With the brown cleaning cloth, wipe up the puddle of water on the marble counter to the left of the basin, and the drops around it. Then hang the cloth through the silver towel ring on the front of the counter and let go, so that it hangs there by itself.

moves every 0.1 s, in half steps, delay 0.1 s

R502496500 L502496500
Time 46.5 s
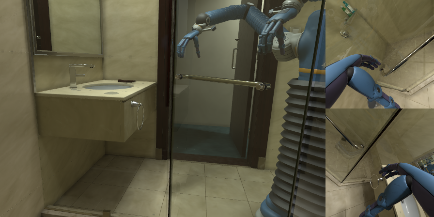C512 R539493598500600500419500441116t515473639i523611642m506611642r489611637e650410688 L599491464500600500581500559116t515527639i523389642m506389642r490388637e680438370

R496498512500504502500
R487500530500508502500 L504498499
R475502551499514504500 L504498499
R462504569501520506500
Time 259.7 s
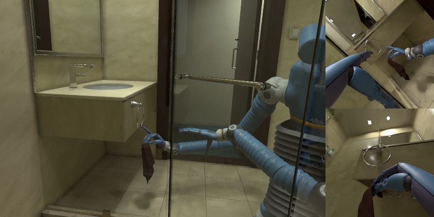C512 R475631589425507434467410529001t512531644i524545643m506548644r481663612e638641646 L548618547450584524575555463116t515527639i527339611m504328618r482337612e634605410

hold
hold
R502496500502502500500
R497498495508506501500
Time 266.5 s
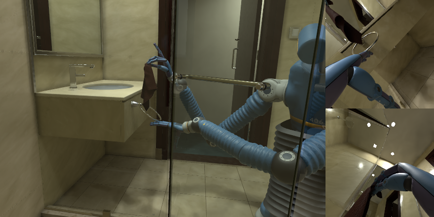C512 R479508586404490475510400502001t513531644i524545643m506548644r482663612e592633631 L507615566452584525575554462116t515527639i526340611m505328617r482337612e614590438

R504498501 Li502500501
Li502502503
Li501504505
L502494500i500502502
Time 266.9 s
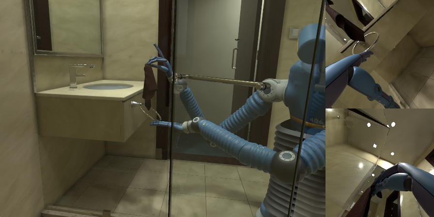C512 R479508586404490475510400502001t513531644i524545643m506548644r482663612e593633631 L507614566452584525575554462116t515527639i528341613m505328617r482337612e614590438

Li499499499
Li499497497m499500501
L502496500i499497497
Li499498497
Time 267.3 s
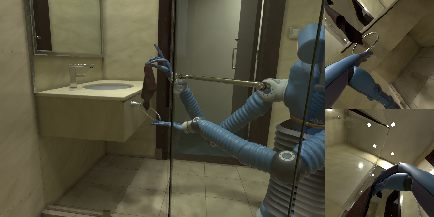C512 R479508586404490475510400502001t513531644i524545643m506548644r482663612e593633631 L507614566452584525575554462116t515527639i527340612m504327618r482337612e614590438

Li499498497
R504494501 Li500497496m501500499
hold
hold
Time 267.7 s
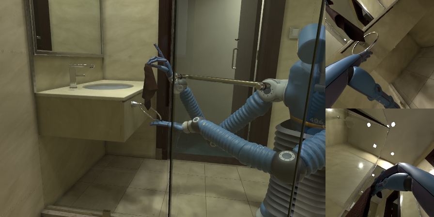C512 R479508586404490475510400502001t513531644i524545643m506548644r482663612e593633631 L507614566452584525575554462116t515527639i527338609m504328618r482337612e614590438

R502496500 Li501501501
Li502502503
Li502504505
Li501504505
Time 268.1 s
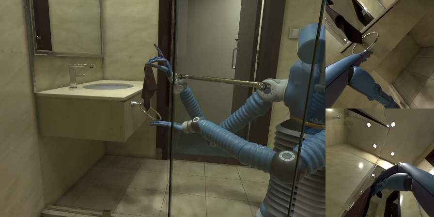C512 R479508586404490475510400502001t513531644i524545643m506548644r482663612e593633631 L507614566452584525575554462116t515527639i528339611m504328617r482337612e614590438

Li499503503
Li499499499
Li499498497m499500501
Li499497497
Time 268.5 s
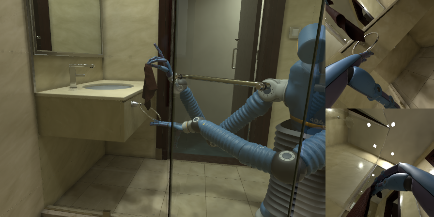C512 R479508586404490475510400502001t513531644i524545643m506548644r482663612e593633631 L507614566452584525575554462116t515527639i528341614m504328617r482337612e614590438

Rr500498502 Li499498498
Rr503493507 Li499497496
Rr505493507 Lm501500499
Rr504493507 Li500498496
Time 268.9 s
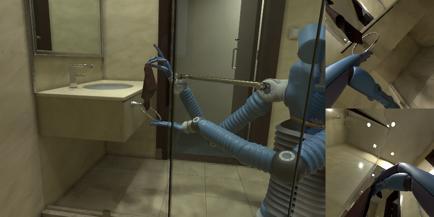C512 R479508586404490475510400502001t513531644i524545643m506548644r485657618e593633631 L507614566452584525575554462116t515527639i526339610m504328618r482337612e614590438

Rr501493507 Li501499498
Rr498492507 Li502500500
Rr498492506 Li502501503
Rr499492506 Li502505507
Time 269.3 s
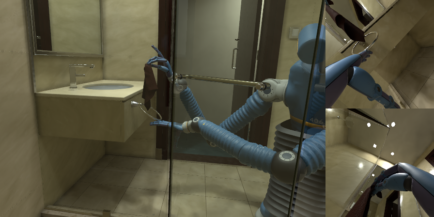C512 R479508586404490475510400502001t513531644i524545643m506548644r485649625e593633631 L507614566452584525575554462116t515527639i528338609m504328617r482337612e614590438

Rr500492506 Li501506507
Rr500492505 Li499504504
Rr501492505 Li498498498m499500501
Rr501491505 Li499496496
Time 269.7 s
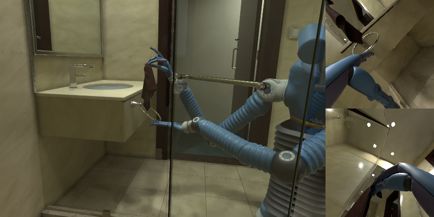C512 R479508586404490475510400502001t513531644i524545643m506548644r485638633e593633631 L507614566452584525575554462116t515527639i528343615m504328617r482337612e614590438

Rr501491505 Li499497496
Rr501491504 Li500498496
Rr501491504 Li500495493
R502494498r500491504 Li500495493m501500499
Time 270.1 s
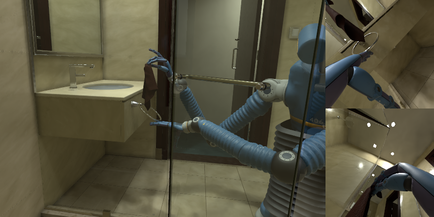C512 R479508586404490475510400502001t513531644i524545643m506548644r486627638e593633631 L507614566452584525575554462116t515527639i527340611m504328618r482337612e614590438

Rr500491503
R502494498r500491503 Li499500500
Rr501491503 Li500503505
Rr501491503 Li500505507
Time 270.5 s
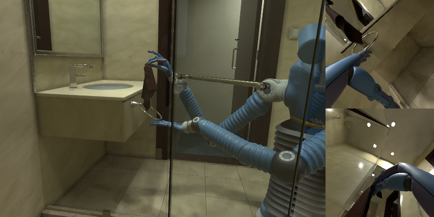C512 R479508586404490475510400502001t513531644i524545643m506548644r486616643e593633631 L507614566452584525575554462116t515527639i527336607m504328617r482337612e614590438

Rr501491502 Li501505507
Rr501491502 Li501505507
Rr501490502 Li501501502
R502498498r500490501 Li500499498m499500501
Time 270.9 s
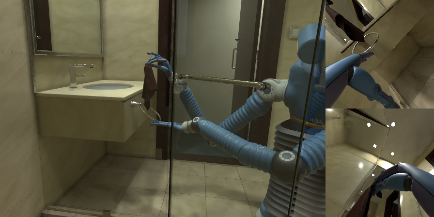C512 R479508586404490475510400502001t513531644i524545643m506548644r488604646e593633631 L507614566452584525575554462116t515527639i528342615m504328617r482337612e614590438

R502514498r500490501 Li500495493
R502532500r500490501
R502552500r501490500
R502564500500500502500r501490500 Li500495493m501499497
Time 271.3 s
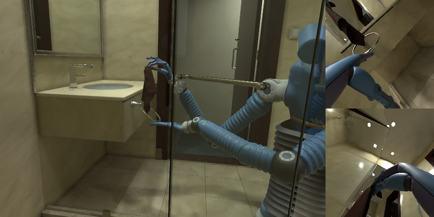C512 R479513586404490475510400502001t513531644i524545643m506548644r488591647e595635630 L507614566452584525575554462116t515527639i527342615m503328618r482337612e614590438

R502574500r501491500 Li500495493m502495492
R502578498r500491499 Lm503495492
R502580498r500493499 Li501495493
R502578500500498500500r500495499 Li501495493m501500501
